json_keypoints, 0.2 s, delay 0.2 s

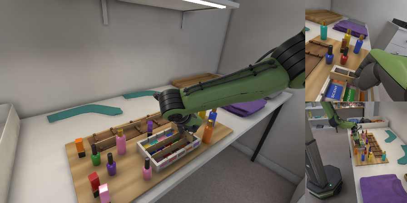R 203 -495 71, 6 -28 -96, -89 -44 8, 0, tips 16 40 124, 17 53 126, 7 45 63, -10 44 56. Base. Camera 339 -54 418, -2 -89 -45, -100 1 3
{"arm": {"points": [196.7, -461.1, 185.6, 212.3, -490.4, 69.8, 194.5, -499.3, 71.4], "thumb": [15.7, 39.9, 124.5], "index": [17.1, 52.5, 125.7], "middle": [6.7, 44.8, 62.7], "ring": [-10.0, 43.5, 55.6]}, "base": [0.0, 0.0, 0.000]}

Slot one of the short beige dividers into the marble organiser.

{"arm": {"points": [193.9, -463.7, 168.8, 211.3, -490.5, 52.7, 193.4, -499.4, 53.8], "thumb": [18.1, 52.4, 120.3], "index": [18.5, 39.9, 120.6], "ring": [-10.0, 43.6, 55.6]}}
